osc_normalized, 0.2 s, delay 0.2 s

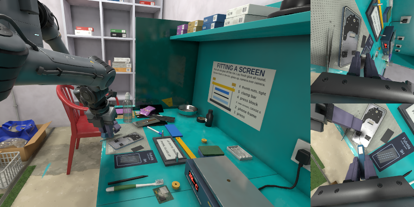R 356 -121 859, 13 35 -93, 94 -35 0, 17. L 392 -19 822, 62 -55 -55, 27 -51 82, 15. Base. Camera 405 -738 1185, 21 92 -31, 98 -21 4

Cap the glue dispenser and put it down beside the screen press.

[0.078, -0.008, 0.028, 0.038, -0.020, -0.038, 1.00, 0.106, -0.033, -0.018, -0.270, 0.205, 0.238, 1.00, 0.000, 0.000, 0.000]
